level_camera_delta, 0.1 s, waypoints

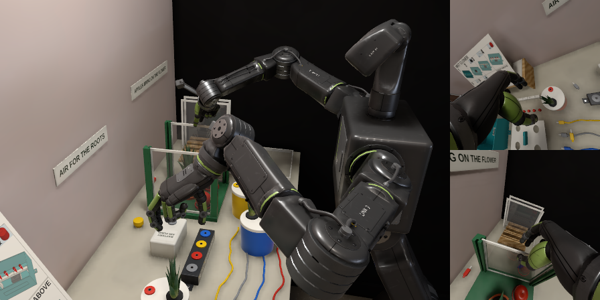R -89 567 1381, -31 92 24, 26 -16 95, 24, tips 15 27 124, 24 67 125, 6 66 125, -10 40 66, -21 39 59. L -82 507 686, 1 100 -1, 99 -1 15, 73, tips 15 -3 124, 24 -91 125, 6 -91 125, -10 -40 66, -22 -40 59. Base. Camera 835, 1 44 90, 100 -2 0

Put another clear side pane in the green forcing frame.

R500470530500500500501t500500500i500500500r500500499l500501500 L500500500501499500501t500500500i500501500m500501500r500500499l500500500 B500500500
